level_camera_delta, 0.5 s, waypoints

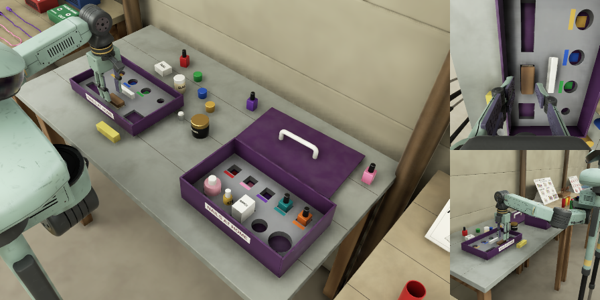R -351 836 1079, 0 100 1, 69 -1 73, 40. Base. Camera 914, 1 71 70, 100 -1 0

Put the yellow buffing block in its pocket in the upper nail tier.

R502493377499499500504 B500500500
